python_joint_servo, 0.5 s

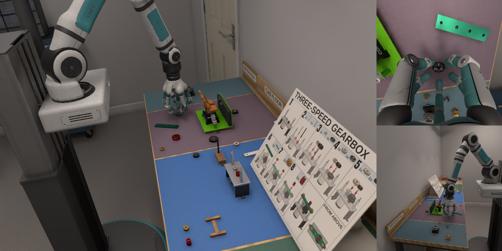R joints -31 36 123 1 21 -83, 424 217 37, 0 0 -100, -38 92 0, 44, tips 0 -31 147, 29 -9 147, 18 24 147, -18 24 147, -29 -9 147. Torso joints 771. Base. Camera 313 -1048 709, 10 85 -52, 98 -18 -11
arm.servo_j([-0.534, 0.627, 2.142, 0.013, 0.371, -1.444])
arm.gripper.move(0.044)
arm.move_thumb(0.000, -0.031, 0.147)
arm.move_index(0.029, -0.009, 0.147)
arm.move_middle(0.018, 0.024, 0.147)
arm.move_ring(-0.018, 0.024, 0.147)
arm.move_little(-0.029, -0.009, 0.147)
torso.move(0.771)
base.move(0.000, 0.000, 0.000)

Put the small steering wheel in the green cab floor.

arm.servo_j([-0.534, 0.652, 2.129, 0.011, 0.363, -1.429])
arm.move_thumb(0.000, -0.030, 0.147)
arm.move_index(0.029, -0.010, 0.147)
arm.move_ring(-0.018, 0.025, 0.147)
arm.move_little(-0.029, -0.010, 0.147)
